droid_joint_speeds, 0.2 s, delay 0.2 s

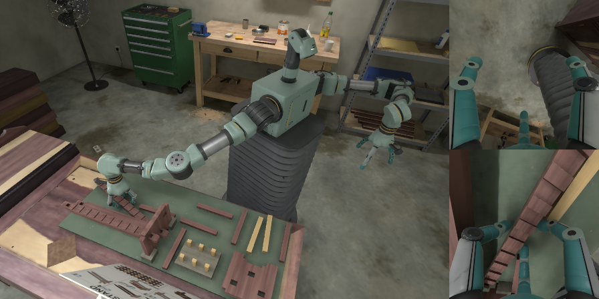R joints 156 109 13 48 -36 -106 151, -245 -743 41, 0 0 -100, -13 99 0, 51, tips 0 -34 147, 29 17 146, -29 17 146. L joints 95 33 -85 114 -123 118 -48, 435 121 229, 0 0 -100, 0 -100 0, 142, tips 0 82 147, 71 -41 147, -71 -41 147. Torso joints 332. Base. Camera 535 -906 969, -52 53 -67, 70 72 3

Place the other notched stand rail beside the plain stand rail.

[0.00, 0.00, 0.00, 0.00, 0.00, 0.00, 0.00, 0.74, 0.000, 0.016, 0.000, -0.010, -0.006, 0.000, 0.011, -0.006, 0.000, 0.00, 0.00, 0.00, 0.00, 0.00, 0.00, 0.00, 0.00, 0.000, 0.000, 0.000, 0.000, 0.000, 0.000, 0.000, 0.000, 0.000, 0.000, 0.000, 0.000, 0.00]
